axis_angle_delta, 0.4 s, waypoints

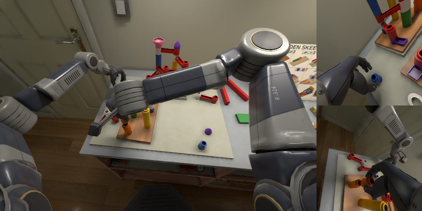R 392 121 976, 9 -9 -99, 70 71 0, 23, tips 15 29 124, 23 65 125, 6 68 125, -10 43 56, -22 42 51. L 679 192 896, 0 0 -100, -86 50 0, 43, tips 15 -18 125, 23 -75 125, 6 -75 125, -10 -40 66, -21 -39 60. Base. Camera 110 -2 1397, 62 -3 -78, -5 -100 0

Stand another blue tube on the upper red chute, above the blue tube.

right position: 0.0 0.0 -0.2; gripper: 0.8; thumb: 0.3 2.8 -1.0; index: -0.2 -1.5 -0.5; middle: 0.0 -1.4 -0.5; ring: 0.0 0.0 0.0; little: 0.0 -0.1 0.0
left position: 0.0 0.0 -0.2; gripper: 4.3; thumb: 0.0 0.0 0.0; index: 0.0 0.0 0.0; middle: 0.0 0.0 0.0; ring: 0.0 0.0 0.0; little: 0.0 0.0 0.0
